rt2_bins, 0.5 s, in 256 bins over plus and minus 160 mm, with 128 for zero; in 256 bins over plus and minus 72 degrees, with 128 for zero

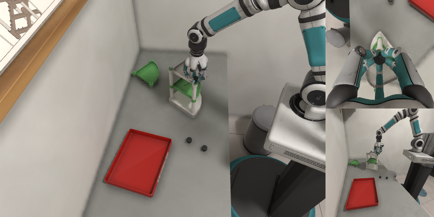R 549 -29 293, 0 0 -100, 95 -32 0, 24, tips 0 -20 146, 18 -6 146, 11 16 146, -13 16 146, -19 -7 146. Base. Camera 233 787 1110, 34 -54 -77, -88 -48 -5

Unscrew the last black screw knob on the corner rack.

0 128 128 128 128 128 227 241 128 128 128 128 128 128 128 128 128 128 128 128 128 128 128 128 128 128
